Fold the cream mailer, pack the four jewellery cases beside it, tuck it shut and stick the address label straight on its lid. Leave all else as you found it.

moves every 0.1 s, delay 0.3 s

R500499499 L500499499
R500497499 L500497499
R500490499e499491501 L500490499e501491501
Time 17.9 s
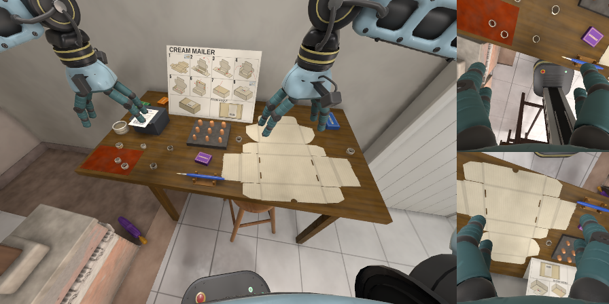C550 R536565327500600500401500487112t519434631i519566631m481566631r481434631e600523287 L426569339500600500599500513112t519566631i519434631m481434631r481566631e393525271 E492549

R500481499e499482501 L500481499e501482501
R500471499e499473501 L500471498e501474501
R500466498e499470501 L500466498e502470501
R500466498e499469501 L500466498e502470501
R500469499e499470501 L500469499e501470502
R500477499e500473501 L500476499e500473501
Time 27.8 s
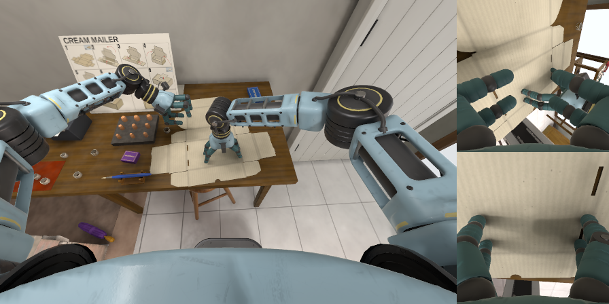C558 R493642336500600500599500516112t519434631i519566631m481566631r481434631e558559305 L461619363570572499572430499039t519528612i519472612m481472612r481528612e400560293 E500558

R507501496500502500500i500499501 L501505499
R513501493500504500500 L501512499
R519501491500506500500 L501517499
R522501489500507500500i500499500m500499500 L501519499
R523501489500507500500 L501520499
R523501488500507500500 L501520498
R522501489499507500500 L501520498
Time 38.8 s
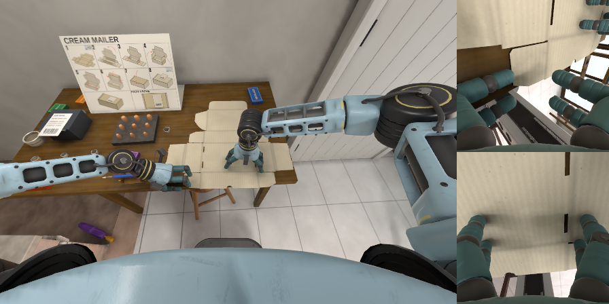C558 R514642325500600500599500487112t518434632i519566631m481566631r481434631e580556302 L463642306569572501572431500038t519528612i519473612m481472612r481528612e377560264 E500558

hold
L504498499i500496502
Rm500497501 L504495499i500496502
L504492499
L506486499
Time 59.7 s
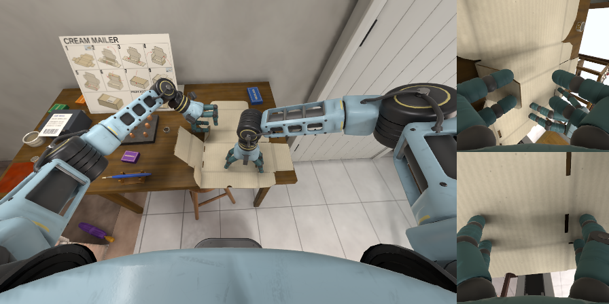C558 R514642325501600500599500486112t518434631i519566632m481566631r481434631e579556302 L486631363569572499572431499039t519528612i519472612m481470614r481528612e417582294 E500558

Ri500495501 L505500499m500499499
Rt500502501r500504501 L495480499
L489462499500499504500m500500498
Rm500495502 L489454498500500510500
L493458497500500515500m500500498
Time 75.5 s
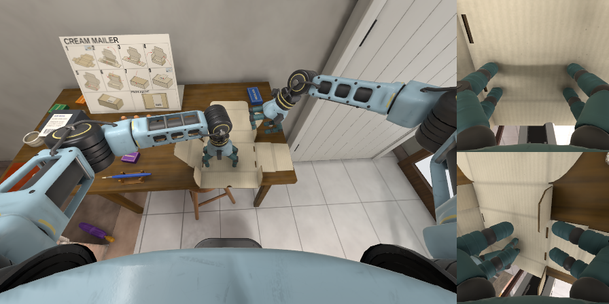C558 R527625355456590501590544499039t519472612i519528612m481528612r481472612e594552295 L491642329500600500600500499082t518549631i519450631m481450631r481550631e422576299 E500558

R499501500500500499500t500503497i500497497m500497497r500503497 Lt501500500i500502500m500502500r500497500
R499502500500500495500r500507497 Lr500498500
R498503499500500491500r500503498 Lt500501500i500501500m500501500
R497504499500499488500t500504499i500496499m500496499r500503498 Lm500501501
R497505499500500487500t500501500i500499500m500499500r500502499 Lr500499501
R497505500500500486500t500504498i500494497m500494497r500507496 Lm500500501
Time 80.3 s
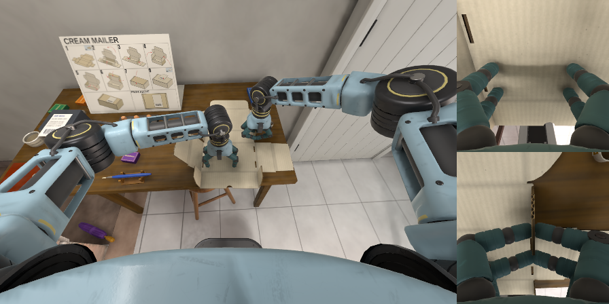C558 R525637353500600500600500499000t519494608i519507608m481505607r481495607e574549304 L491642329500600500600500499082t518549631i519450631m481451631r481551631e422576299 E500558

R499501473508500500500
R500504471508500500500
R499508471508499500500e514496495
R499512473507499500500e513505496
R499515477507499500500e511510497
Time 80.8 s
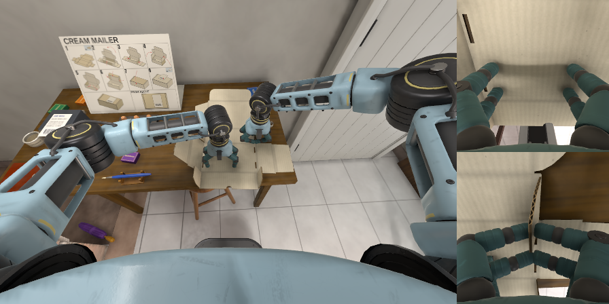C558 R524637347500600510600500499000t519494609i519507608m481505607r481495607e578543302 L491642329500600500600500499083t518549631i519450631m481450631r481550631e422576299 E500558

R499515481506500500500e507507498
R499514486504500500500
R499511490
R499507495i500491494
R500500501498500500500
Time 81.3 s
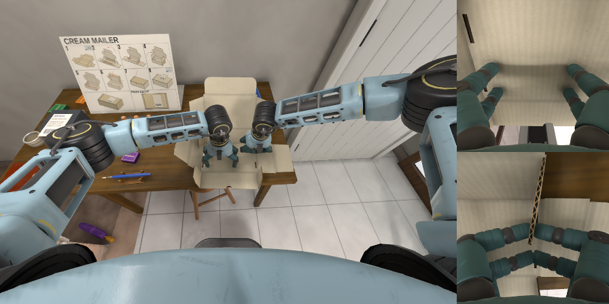C558 R524640339500598520600500499000t519494609i519507607m481505607r481495607e582544301 L491642329500600500600500499083t518549631i519450631m481450631r481550631e422576299 E500558

R500495506496500500500
R500490512494500500500
R500488516493499500500
R502489518493499500500
R503491518493499500500
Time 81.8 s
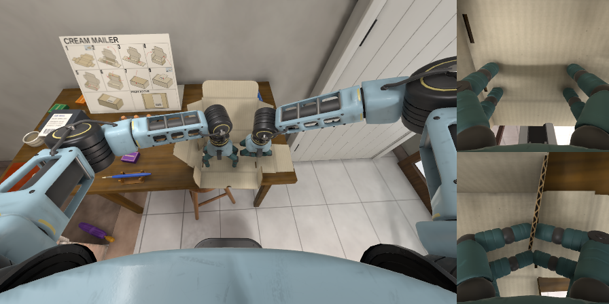C558 R524640339500598519600500499000t519494609i519507607m481505607r481495607e582544301 L491642329500600500600500499083t518549631i519451631m481450631r481550631e422576300 E500558

R504494515495500500500
R504496511
R503498507
hold
hold
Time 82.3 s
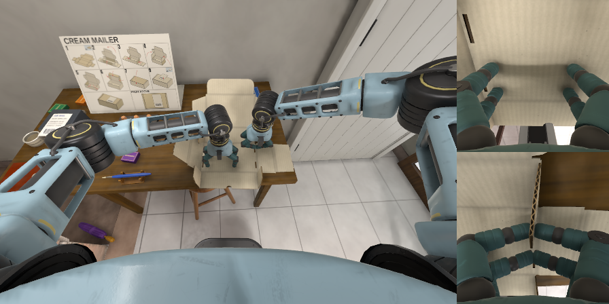C558 R525637345500599510600500499000t519494609i519507608m481505607r481495607e581545302 L491642329500600500600500499083t518549631i519451631m481450631r481551631e422576299 E500558

hold
hold
Rt500504497i500495497m500495497r500505497
Rt500499500i500500499m500501500r500501500
Rt500498500i500502500m500502500r500498500
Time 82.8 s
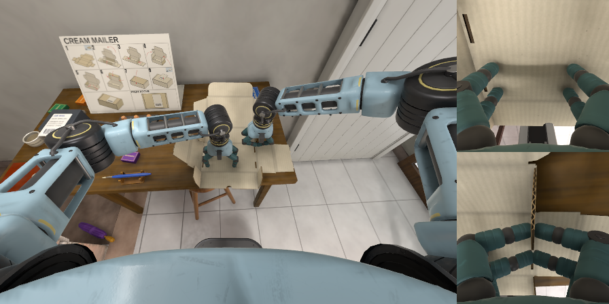C558 R526636346500599510600500499000t519493609i519508609m481506608r481494608e581545302 L491642329500600500600500499083t518549631i519451631m481450631r481551631e422576299 E500558

Rt500496500i500504500m500504500r500496500
Rt500489500i500510500m500509500r500490500
Rt500484500i500518500m500516501r500483501
Ri500513500
Ri500508500m500510501r500490501
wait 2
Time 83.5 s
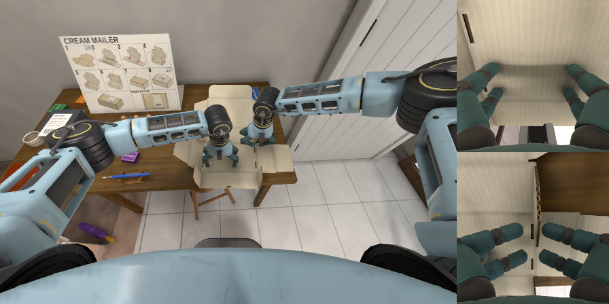C558 R526636346500599511600500499028t519478609i519522609m481520609r481480609e581545302 L491642329500600500600500499083t518549631i519451631m481450631r481551631e422576299 E500558

hold
Rr500499500
R500494500501500500500
R501483499502500500500
R502474490507500500500
R502471474513499502500
R502476460517499503500
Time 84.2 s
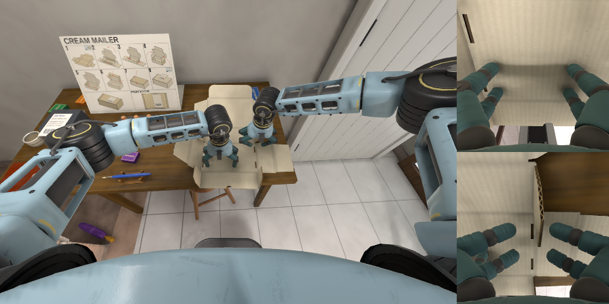C558 R526635346500599511600500499033t519475609i519525609m481524609r481475609e581544301 L491642329500600500600500499083t518549631i519451631m481450631r481551631e422576299 E500558

R501483456517499504500e525478483
R500489457515499504500e523488485
R499493460514499503500e521501488
R500497458515499503500e522512489
R500502455516498504500e518519491
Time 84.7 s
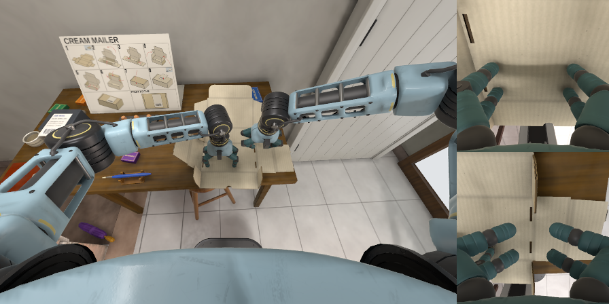C558 R526626334497595531600503501033t519475609i519525609m481524609r481475609e591536296 L491642329500600501600500499083t518549631i519451631m481450631r481550631e422576300 E500558

R499509460515499504500e512521496
R499517472510499503500e503520501
R498519485
hold
R499508498
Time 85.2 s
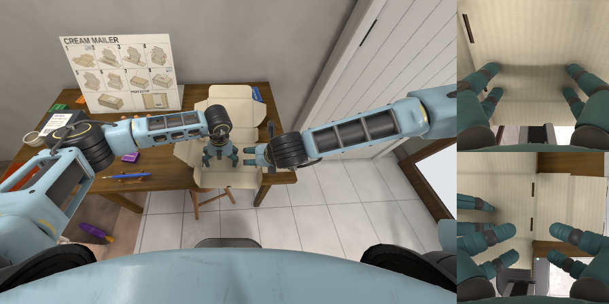C558 R527626320493588547600507503033t519475609i519525609m481524609r481475609e597542293 L491642329500600501600500499083t518549631i519450631m481450631r481550631e422576300 E500558

hold
hold
hold
hold
Rt500506506i500496503m500496503r500504503
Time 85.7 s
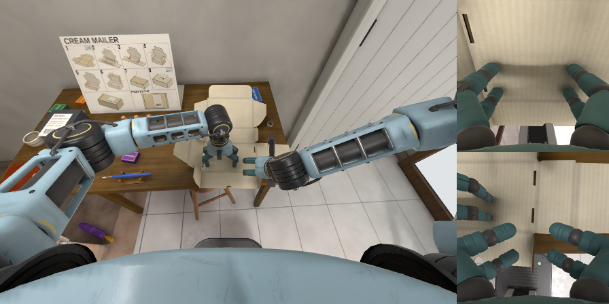C558 R526631317492586550600508504033t519475609i519525609m481524609r481475609e596544294 L491642329500600501600500499083t518549631i519450631m481450631r481550631e422576300 E500558

hold
Rt500506506i500496503m500496503r500504503
Rt500507506i500496503m500496503r500504503
Rt500507505i500496503m500496503r500504503
Rt500507505i500496503m500495503r500505503
Rt500506505i500498503m500495503r500505503
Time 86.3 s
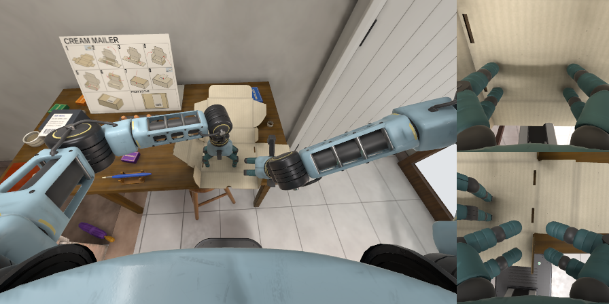C558 R526631317492586550600507504020t519483618i519520613m481520613r481480613e596544294 L491642329500600500600500499083t518549631i519450631m481450631r481550631e422576300 E500558

Rt500502505i500500503m500495502r500505502
Rt500497505i500502503m500495502r500505502
Rt500494506i500503503m500495502r500505502
Rt500493506i500503503m500495502r500505502
Rt500494504i500503503m500495502r500505502
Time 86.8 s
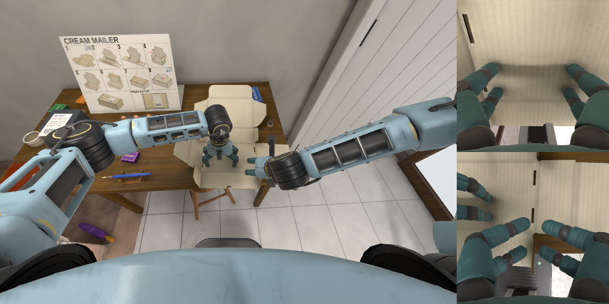C558 R526631317492586550600507504014t519488625i519518617m481514616r481486616e596544294 L491642329500600500600500499083t518549631i519451631m481450631r481550631e422576300 E500558

Ri500503503m500495501r500505501
Ri500503503m500495502r500505502
Ri500503503m500495501r500505501
R498500499500501499500i500504503m500495501r500505501
R497501498500503498500i500504503m500495501r500505501
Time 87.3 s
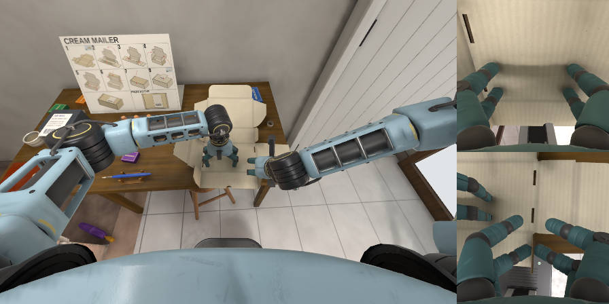C558 R526631317492586550600507504026t519480631i519523622m481508620r481492620e596544294 L491642329500600501600500499083t518549631i519451631m481450631r481550631e422576300 E500558

R495501499500504496500i500504502m500495501r500505501
R495501501500505494500i500504502m500495501r500505501
R494501504499505492500i500504503m500493500r500507500
R493500508498505492500
R494499513497504492500
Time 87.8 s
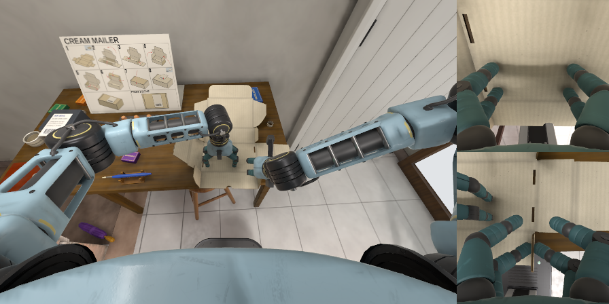C558 R525630317496587550600504500031t519480631i519528625m481507624r481492624e593544296 L491642329500600501600500499083t518549631i519451631m481450631r481550631e422576300 E500558

R495500519495504493500
R497501524494503495500
R497504527492502496500
R498507528491501498500
R497510528491501499500
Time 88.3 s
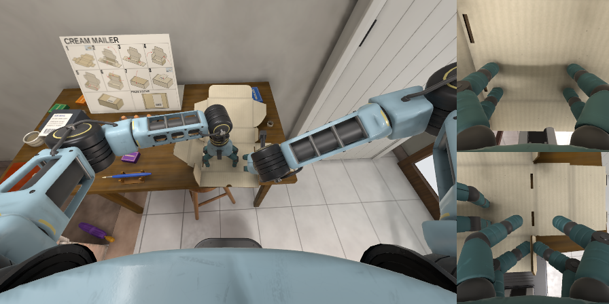C558 R524630321507589545600494495035t519480631i519531627m481507625r481492626e586543300 L491642329500600501600500499083t518549631i519451631m481450631r481551631e422576300 E500558

R496513525492500500500
R495515520493500500500i500505502
R495514516494500500500
R496511510i500505501
Ri500505501
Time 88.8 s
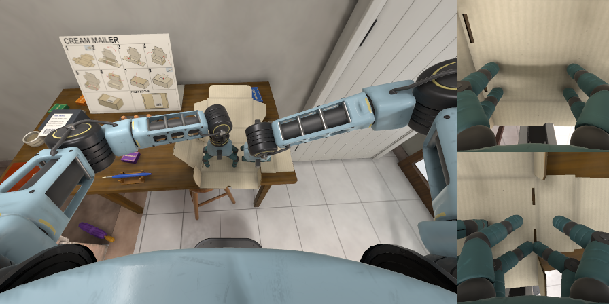C558 R523634331510593534600492495035t519480631i519532628m481506626r481494626e583545301 L491642329500600501600500499083t518549631i519451631m481450631r481551631e422576300 E500558

Ri500505501
hold
Ri500504501
Ri500504501 L500500500500500500500
Ri500503501
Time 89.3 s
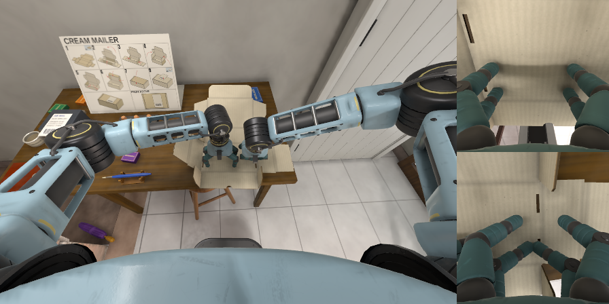C558 R522637333510595531600492495043t519480631i519540630m481506626r481494626e581547302 L491642329500600501600500499083t518549631i519451631m481450631r481551631e422576299 E500558

hold
hold
Li500499500
R500500499 L499502499
R499502500 L499506499
R499504502499500500500 L498509498
